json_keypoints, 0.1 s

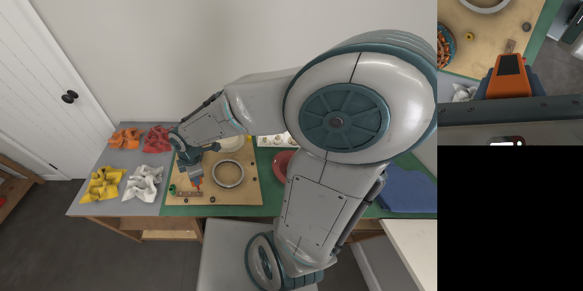R 285 278 180, 0 0 -100, -87 -49 0, 42. Base. Camera 0 159 717, 64 7 -77, 10 -99 0
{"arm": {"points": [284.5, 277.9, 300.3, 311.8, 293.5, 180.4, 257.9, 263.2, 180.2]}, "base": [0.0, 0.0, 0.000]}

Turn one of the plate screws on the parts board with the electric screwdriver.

{"arm": {"points": [283.7, 277.3, 300.2, 306.6, 290.1, 180.3, 261.4, 264.8, 180.1]}}
